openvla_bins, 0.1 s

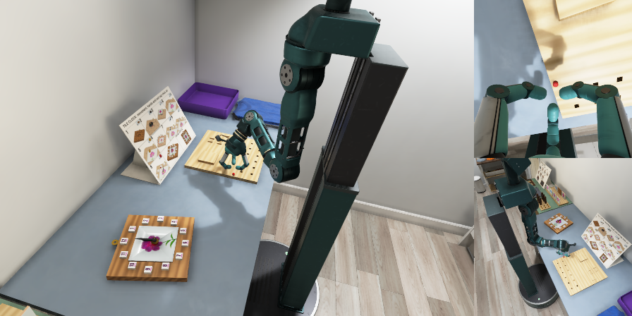R -16 42 1265, -10 80 59, 86 -23 45, 24, tips 0 -20 136, 17 10 137, -17 10 136. Base. Camera 857, 9 -80 -60

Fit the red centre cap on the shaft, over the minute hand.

128 129 129 128 128 128 41 128 128 128 128 128 128 128 128 128 128 128 128
